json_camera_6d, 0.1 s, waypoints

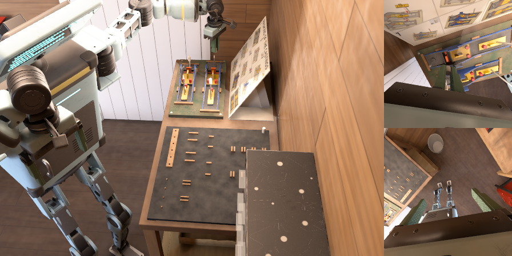R -292 77 843, 5 71 70, -61 58 -54, 110. L 106 -363 1718, 5 72 69, -59 58 -56, 11. Base. Camera 1124, -5 -71 -70
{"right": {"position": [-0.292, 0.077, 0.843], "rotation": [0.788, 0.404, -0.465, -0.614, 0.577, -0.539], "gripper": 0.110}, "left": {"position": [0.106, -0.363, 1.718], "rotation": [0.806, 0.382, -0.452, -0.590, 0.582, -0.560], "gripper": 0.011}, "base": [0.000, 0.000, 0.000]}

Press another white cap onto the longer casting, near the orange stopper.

{"right": {"position": [-0.291, 0.078, 0.843], "rotation": [0.788, 0.405, -0.464, -0.614, 0.576, -0.539], "gripper": 0.110}, "left": {"position": [0.107, -0.385, 1.777], "rotation": [0.801, 0.392, -0.452, -0.596, 0.585, -0.550], "gripper": 0.000}, "base": [0.000, 0.000, 0.000]}
